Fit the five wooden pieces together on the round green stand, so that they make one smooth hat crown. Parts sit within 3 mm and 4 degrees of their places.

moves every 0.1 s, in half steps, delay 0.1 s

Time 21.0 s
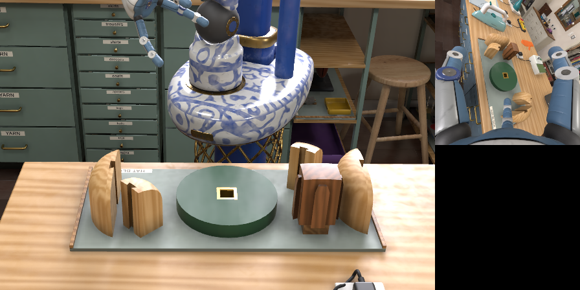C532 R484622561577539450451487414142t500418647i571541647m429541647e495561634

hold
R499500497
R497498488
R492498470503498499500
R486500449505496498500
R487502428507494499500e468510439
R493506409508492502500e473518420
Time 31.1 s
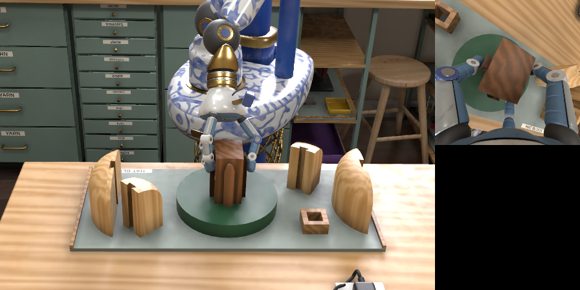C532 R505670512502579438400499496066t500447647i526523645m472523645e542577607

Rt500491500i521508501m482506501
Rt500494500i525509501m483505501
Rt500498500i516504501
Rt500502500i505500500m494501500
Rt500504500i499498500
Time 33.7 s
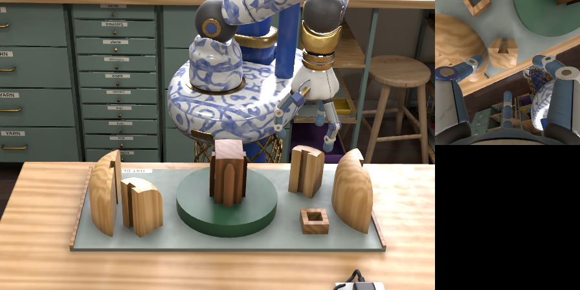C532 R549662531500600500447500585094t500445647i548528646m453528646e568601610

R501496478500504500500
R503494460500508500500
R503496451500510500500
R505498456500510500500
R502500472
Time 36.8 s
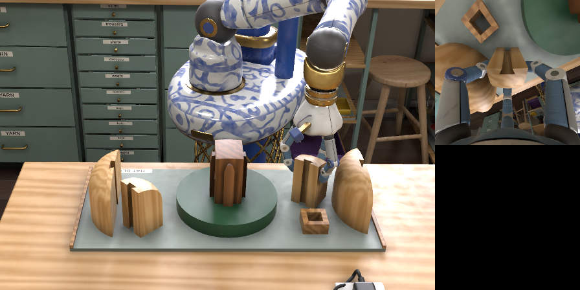C532 R550674519500600498456501590052t500464646i530519646m473515646e568610599

R496426498500490500500e483472499
R491404496500476500500e474462495
R480396491500450500500i483487493e460454486
R470394484500428500500e448448479
R465402480500414500500e440452473
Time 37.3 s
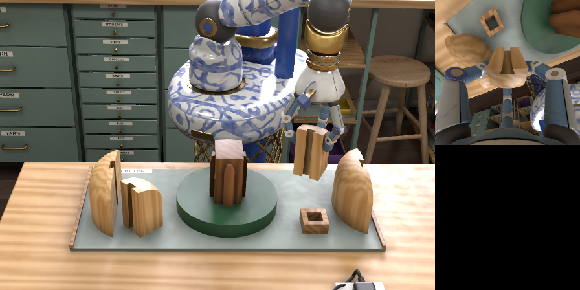C532 R548654518500600498439501579052t500464646i530518646m473515646e562601598

R463414479500406500500e439458470
R462444478500404500500e447472471
R462474478500404500500e456480476
R462492476498404499500i483486493e464488477
R464498477498404499500
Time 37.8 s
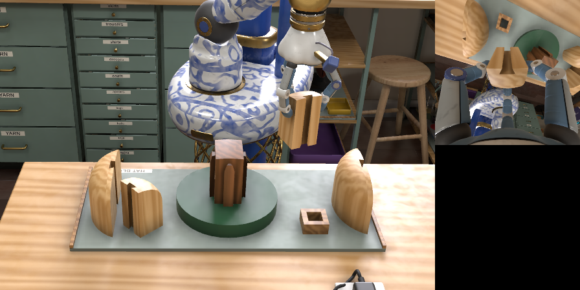C532 R538635512500600499400500505052t500464646i530518646m473515646e547592591

R463500479500404500500
R463500479500404500500
R462500476499404497500
R462498476499404497500
R462498478498404499500e466504473
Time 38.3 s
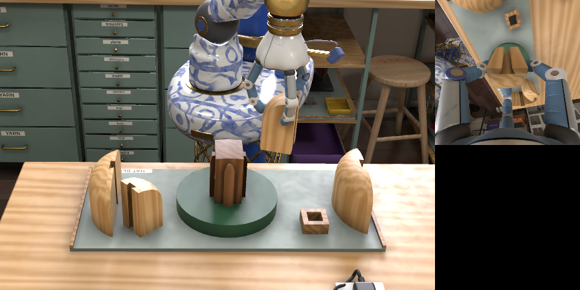C532 R529636506501600500434501424052t500464646i531518646m474515646e537590585

R463498479498404499500e470508475
R464500477498404499500i484485493
R462500478500404500500
R462500478500404500500
R463498479498404499500
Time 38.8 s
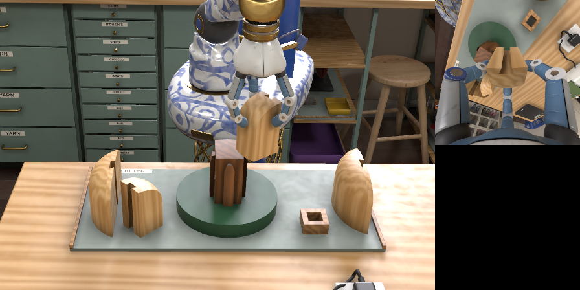C532 R518636500501600501519501402052t500463646i531517646m474515646e527591577

R463498479498408499500m513492495
R467498481498414499500
R475500487500436500500
R484498493500460500500
R493498497500480500500
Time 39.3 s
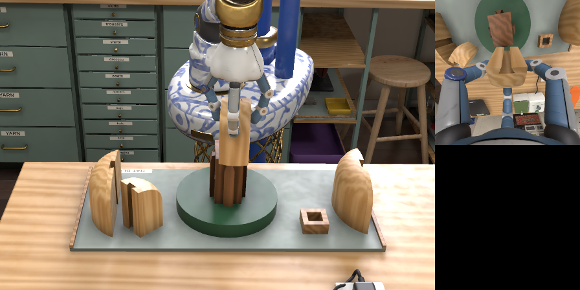C532 R510636494500600502583501445052t500463646i531517646m474515646e517595571

hold
hold
Rm512493496
R500500500
R499508497500502500500
R500516496502504501500
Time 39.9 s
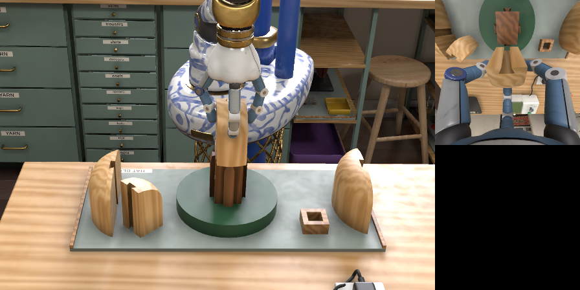C532 R509636494500600502588501452052t500463646i531517646m474515646e515596570

R500518496
R501516498
R500518500e515504500
R499520502e517502501
R501522503t501515496m511493496e514496502
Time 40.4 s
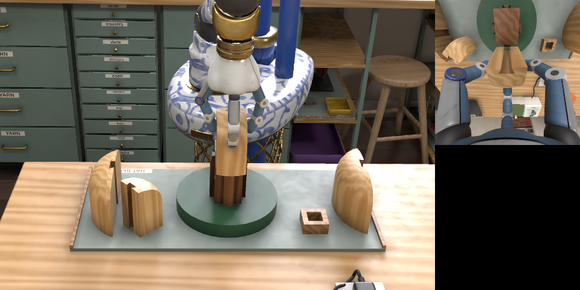C532 R509641493500600503587502451052t500463646i531517646m474515646e517597570

R499522502
R499526502
R502532501
R499540502
R499548502
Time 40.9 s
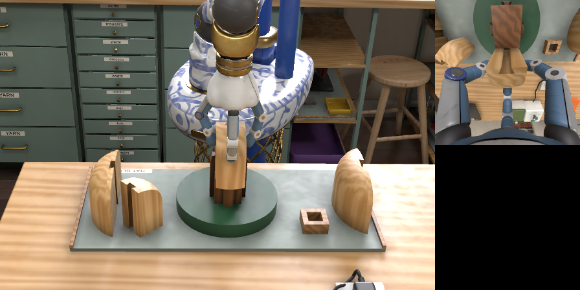C532 R509648493500600503587502451053t500463646i531517646m474515646e521596571

R500554500t501516495m510493496
R500556500
R499552502
R497544501
R497530501
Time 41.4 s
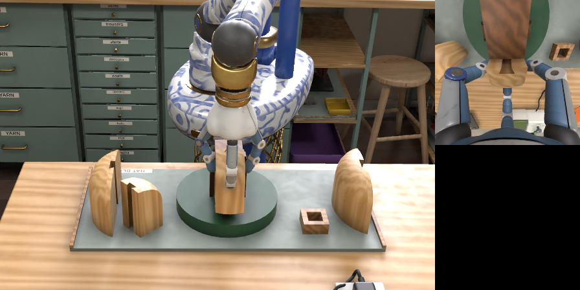C532 R509663494500600503587502451052t500463646i531517646m474515646e524597571

R497518501
R500508500
Rt501515496m509493497
hold
hold
R500500500
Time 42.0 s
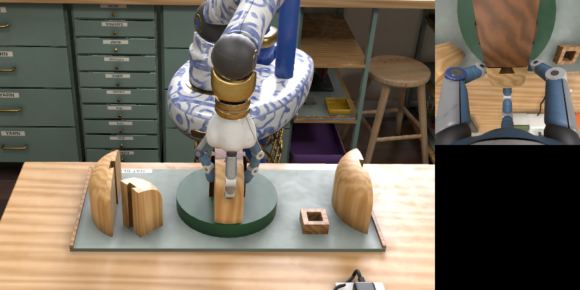C532 R508667494499600503587502451052t500463646i531517646m474515646e525598571

hold
hold
hold
R500500500
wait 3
Rt501511497i488489495m506496498
Rt500503499i496497499m502499499
Rt500499500i501500500m499500500
Rt500499500i501501500m499501500
Rt500498500i501501500m498501500
Rt500498500i502501500m498501500
Rt500494500i505503500m493504500
Rt500489500i510505500m487508500
Ri509506500m487508500
Rm490506500
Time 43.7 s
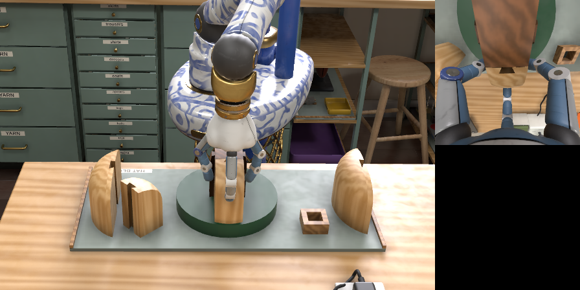C532 R509667494499600503587502451068t500455646i537521647m466519646e525598571

Ri503502500
hold
R500496500
R498480499
R496460500
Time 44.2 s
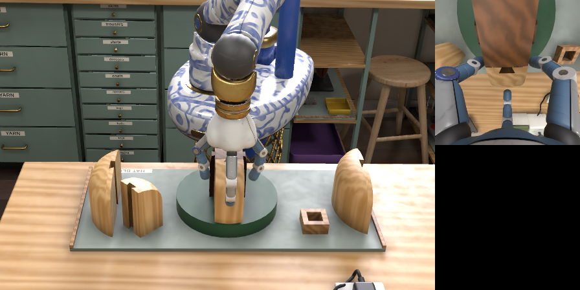C532 R509667494499600503587502451085t500449646i543525647m457525646e525598571

R491438500499498502500
R480430500498496504500
R453448501497492507500
R422474502496488514500
R400492503494484519500e489488506
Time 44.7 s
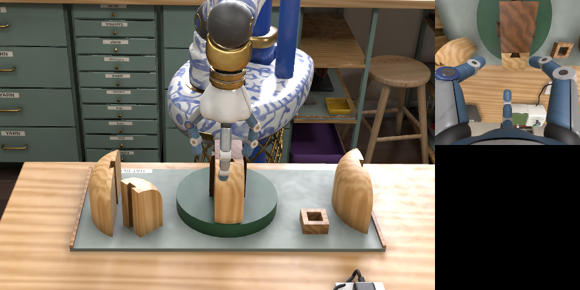C532 R503653494496600501589504454085t500449646i543525647m457525646e521595572

R389500502493482521500e490488507
R391514503495482522500e491492505
R403526502495484522500
R429536501495488515500
R455534502498492510500
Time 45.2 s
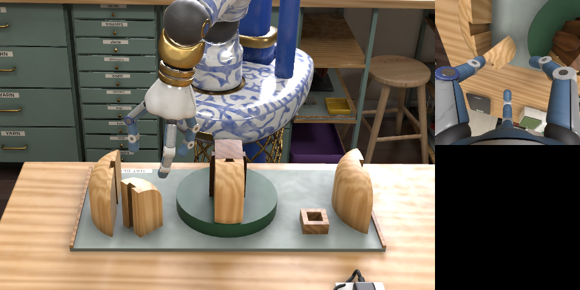C532 R475655494479598494593518467085t500449646i543525647m457525646e517592573

R479522502499496506500
hold
hold
hold
R500516500499500502500t500504500i497498500m503498500
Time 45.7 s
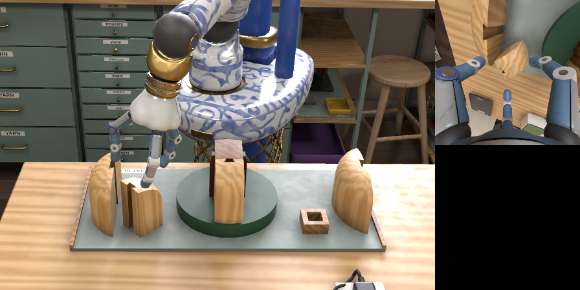C532 R469659494475596492593522471085t500449646i543525647m457525646e517592573

R500534500t500505500i496498500m505498500
R500552500499500502500t500505500i496498500
R500562500t500505500i496498500m504498500
R502556501t500505500i496497500m504497500
R500540500t500505500i496497500m504497500e509516491
